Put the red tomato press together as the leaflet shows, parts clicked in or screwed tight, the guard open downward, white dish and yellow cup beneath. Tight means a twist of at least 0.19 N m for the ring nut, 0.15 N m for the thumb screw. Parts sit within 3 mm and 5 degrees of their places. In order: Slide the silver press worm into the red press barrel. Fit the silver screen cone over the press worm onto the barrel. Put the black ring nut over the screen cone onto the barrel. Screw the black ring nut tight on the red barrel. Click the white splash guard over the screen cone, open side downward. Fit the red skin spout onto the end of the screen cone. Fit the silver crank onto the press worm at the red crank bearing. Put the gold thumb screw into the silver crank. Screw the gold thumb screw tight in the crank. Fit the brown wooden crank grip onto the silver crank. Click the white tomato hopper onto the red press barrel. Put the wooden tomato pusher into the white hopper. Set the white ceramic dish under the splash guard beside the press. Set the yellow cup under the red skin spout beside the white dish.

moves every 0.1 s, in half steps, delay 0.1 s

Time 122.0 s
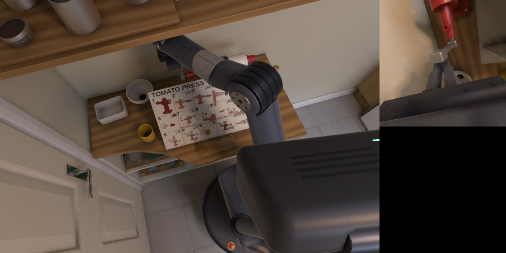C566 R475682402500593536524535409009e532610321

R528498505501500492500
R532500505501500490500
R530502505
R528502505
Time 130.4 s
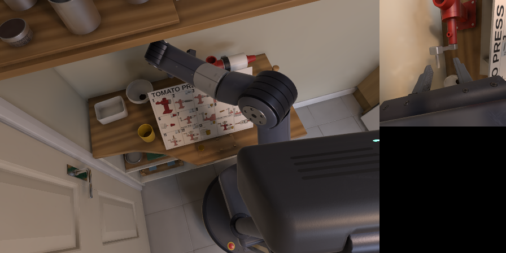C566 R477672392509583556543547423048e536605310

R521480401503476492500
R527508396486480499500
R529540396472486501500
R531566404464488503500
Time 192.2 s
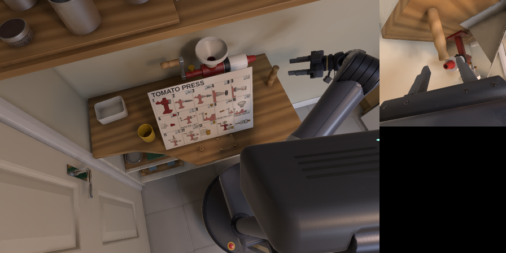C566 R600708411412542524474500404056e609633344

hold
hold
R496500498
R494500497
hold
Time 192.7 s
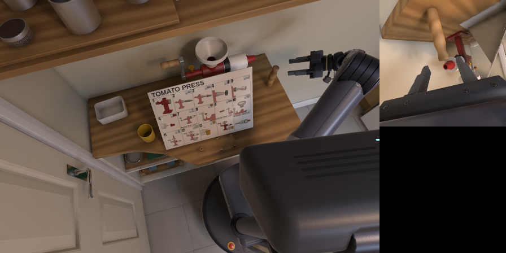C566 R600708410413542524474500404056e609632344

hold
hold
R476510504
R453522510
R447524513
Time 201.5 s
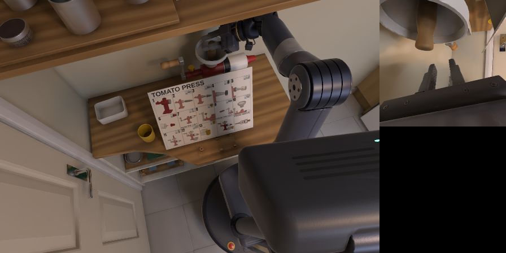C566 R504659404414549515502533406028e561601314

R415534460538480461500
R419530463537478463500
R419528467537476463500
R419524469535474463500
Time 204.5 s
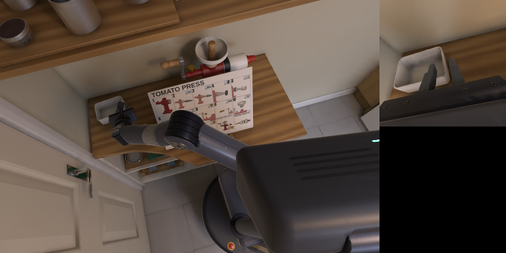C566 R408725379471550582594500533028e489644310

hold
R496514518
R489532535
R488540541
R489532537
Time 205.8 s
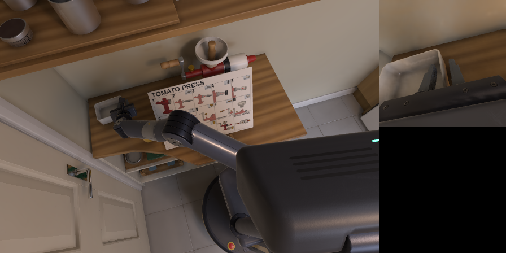C566 R404735390471550582594500533028e485656317

hold
hold
hold
R502496500
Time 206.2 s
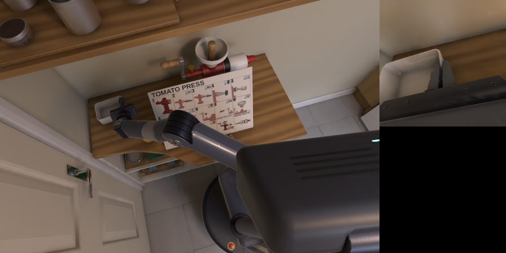C566 R404735390471550582594500533004e485656317

R502484500
R502472500
R502474498
hold
hold
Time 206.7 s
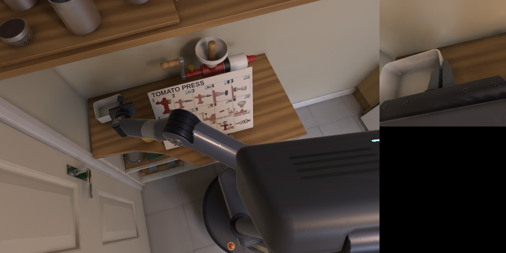C566 R404732390472550582594499533004e486654317

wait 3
R502496498
R502494496500500504500
hold
R500496498
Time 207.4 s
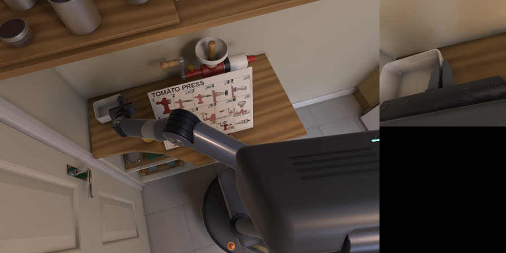C566 R404731390471550582594500533004e486653316

hold
R506488499502502500500
R530448501502516500500
R556406501502532502500
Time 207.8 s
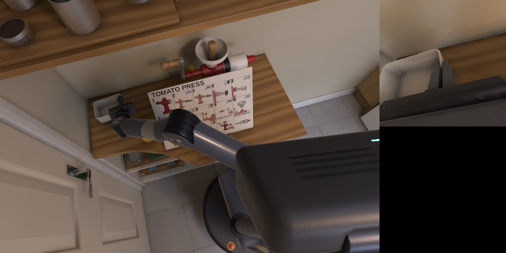C566 R405729390474550583595499531004e486653316

R566388498502540504500
R571386496502540502500
R571386496502538502500
R575386497502538502500
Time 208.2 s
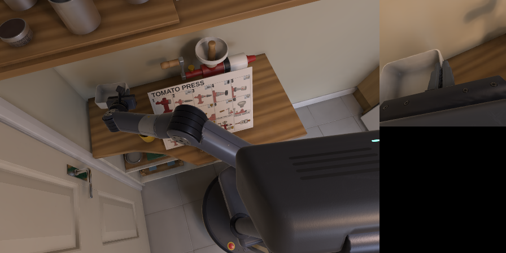C566 R419706390497548588600500503004e491641313

R579388497502538504500
R581392497502538504500
R582396499502538504500
R588398500502538504500
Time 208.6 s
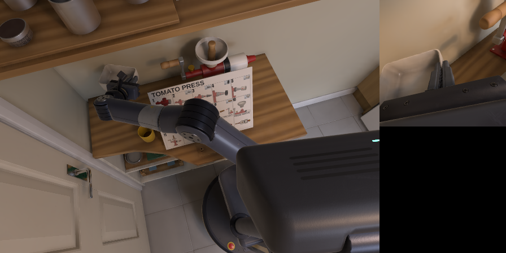C566 R433685390518548586598502479004e498630311

R596406503504538504500
R604412507506540505500
R612424510506542503500
R617436515506542503500
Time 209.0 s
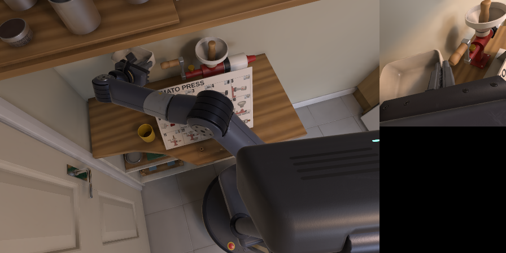C566 R454665391540547578587505452004e507622311

R621446517508542501500
R625454519510542501500
R627462521514542501500
R629468522516542499500
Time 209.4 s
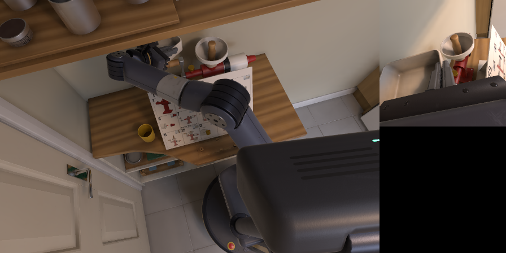C566 R483652395565543562565510425004e515617315

R627476522518540500500
R629480520520540500500
R631490520522540502500
R629500520522540506500
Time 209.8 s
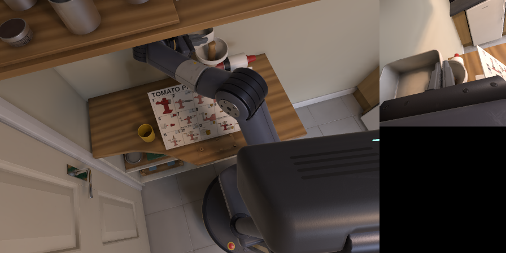C566 R510648400582536545540521411004e525613319

R625518517517542512500
R617536515513544517500
R609550512510546523500
R598558507509546529500
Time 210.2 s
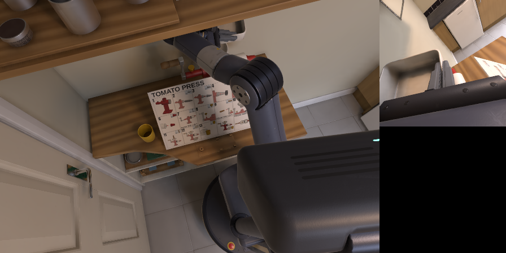C566 R536654404589541520506533406004e533612325

R586560504511548533500
R572556503511548533500
R562556500511548531500
R554554499511548529500
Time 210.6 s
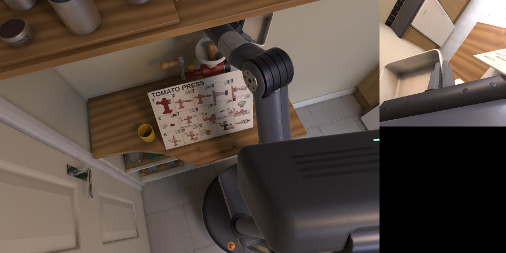C566 R554667406578562492463535414004e541613334

R548554498512550527500
R542556498510550525500
R536556497510552523500
R530554497508552523500
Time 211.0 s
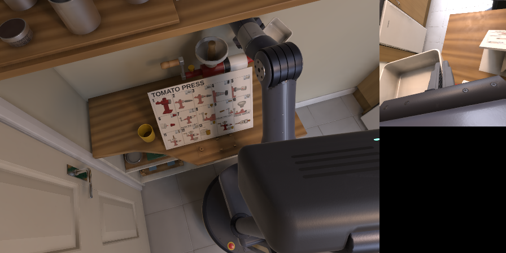C566 R563679406559576472431530434004e550617341

R526552498506552521500
R522552498504554518500
R518550500503554516500
R516550501503556516500
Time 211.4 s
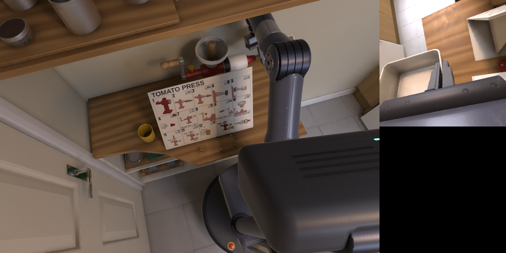C566 R569693406527585455405517475004e558621349

R512546503501556516500
R510544505497556516500
R505542509495554516500
R501542510493554515500
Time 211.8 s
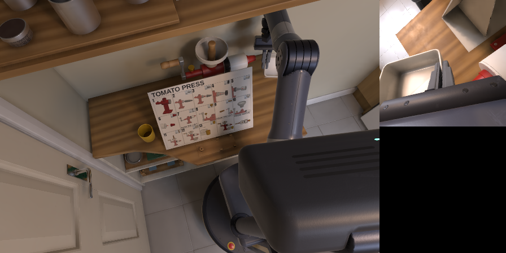C566 R572704407494586449402504518004e568628355

R497540512490554517500
R493538515488552517500
R490536521486552517500
R486536525484552517500
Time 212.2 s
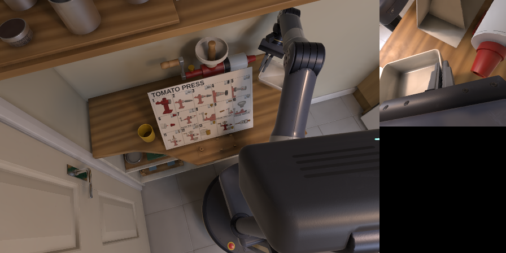C566 R570713411462578451417495556004e577636361

R477536532482552518500
R468536541482552518500
R457538556482552518500
R443540571482550520500
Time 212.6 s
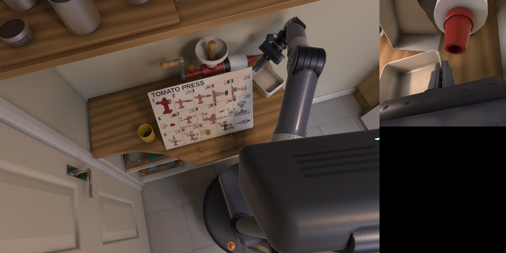C566 R564722419433565463447494585004e584646366

R432540582484542521500
R430536582486532517500
R453522552493518509500
R483504514498506504500
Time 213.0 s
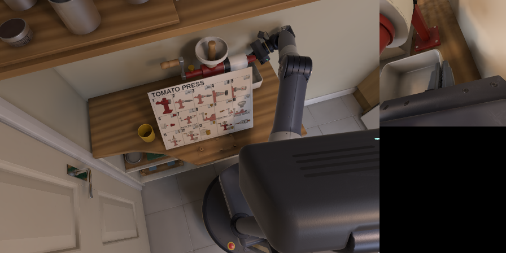C566 R551730436417551478474500597004e583664373

hold
R500496498
hold
hold
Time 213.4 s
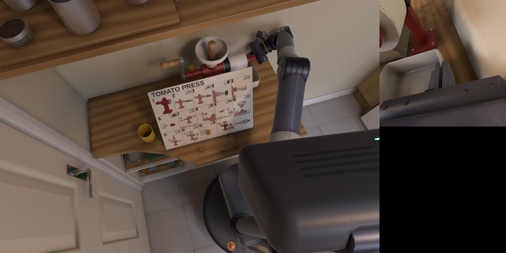C566 R550730437416550479475500597004e582667374

hold
hold
R498498496
R496498496
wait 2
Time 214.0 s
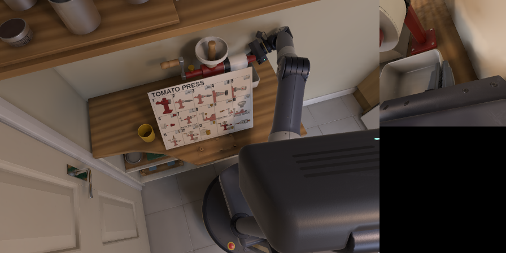C566 R549730437416550479475500597004e582666374

hold
R480500494498500500500
R463504491
R453506488498500500500
R455506490
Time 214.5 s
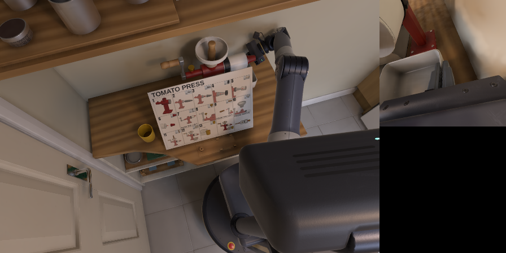C566 R546731437416550479475500597004e580665374

R459504490496502502500
R467506491
R481510492
R492510495
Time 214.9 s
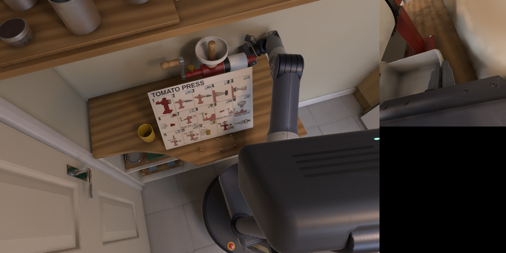C566 R537733435416549479476501597004e576663374

R500506498
hold
hold
R500500498500500500518
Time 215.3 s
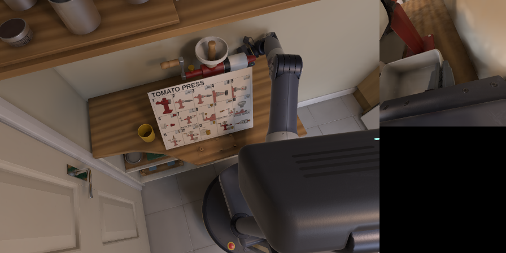C566 R535735434416549479476501597004e575663374

hold
hold
hold
R504496498
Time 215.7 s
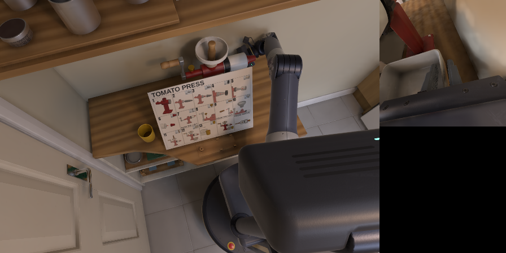C566 R535735434416549479476501597022e575664374

R526492504
R551488511
R561484512
R557486511
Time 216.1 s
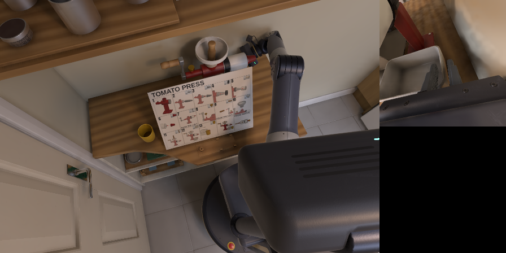C566 R539734435416549478476501597022e578665374

R534492507
R512496501
hold
hold
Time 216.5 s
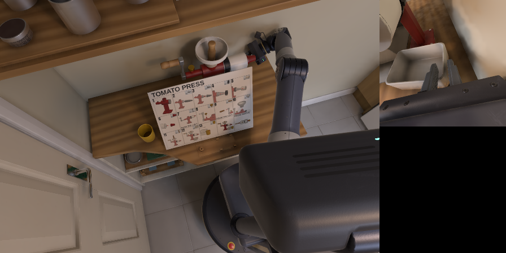C566 R549732438416549478476502597022e582669374

R494498499502510500503
R490498499502518500500
R488496499502520500500
R488500501502518498500
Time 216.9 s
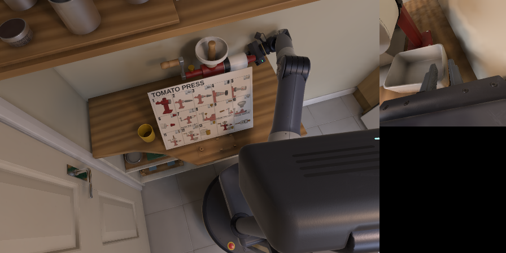C566 R547732438414549485483501599025e582664373

R484504499502512498500
R482506496500508500500
R480510498
R480510498
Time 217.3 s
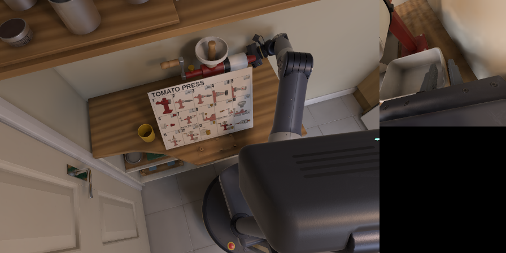C566 R544733438413550494493500600025e581658372

R488506497
hold
R500498498
R500498498500500500475
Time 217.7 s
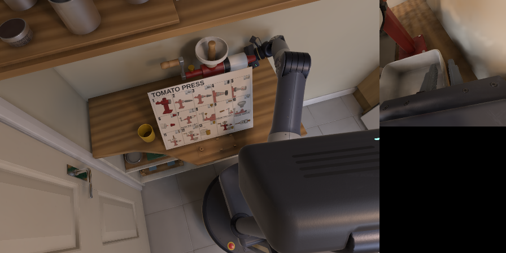C566 R541735438413550494493500600025e579658372

hold
hold
hold
hold
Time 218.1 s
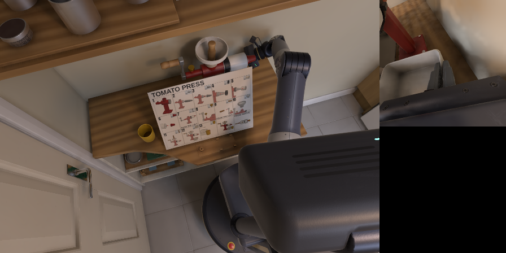C566 R541735438413550494493500600004e579658372

hold
R498498498
R492494495500494500500
R487492491500490500500
R483492488500486500500
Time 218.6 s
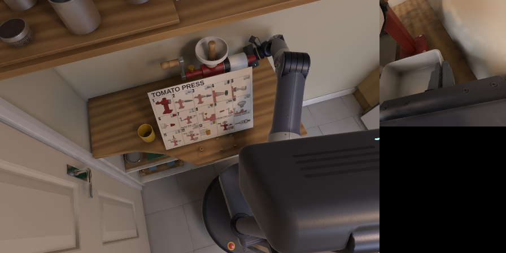C566 R541734438414550493491500600004e579659372

R481494486500484500500
R481498486500484500500
R483500488498486502500
R489502491498490502500
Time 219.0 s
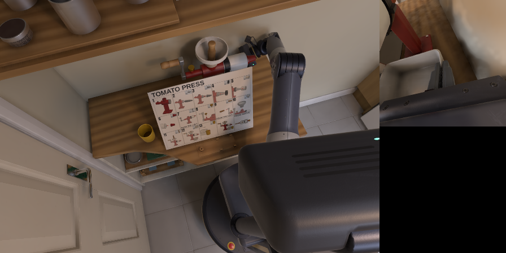C566 R536734435415550482479499598004e576660373

R493504493498494500500
hold
R498500498500498500500
hold
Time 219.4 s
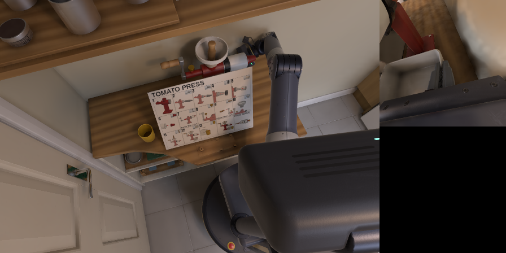C566 R535735434416550478475500597004e575663374

hold
hold
R500500496500500500518
hold
hold
